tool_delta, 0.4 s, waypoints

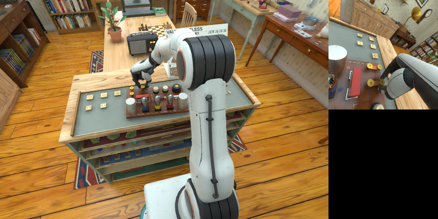R -128 613 677, 0 100 0, -91 0 42, 8, tips 17 46 176, 22 87 178, 10 64 89, -14 61 79, -31 59 72. Base. Camera 673, 0 77 63, 100 0 0

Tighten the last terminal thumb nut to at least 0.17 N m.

R500500500500500501511t502493500i499508499m500498507r500498506l501498505 B500500500
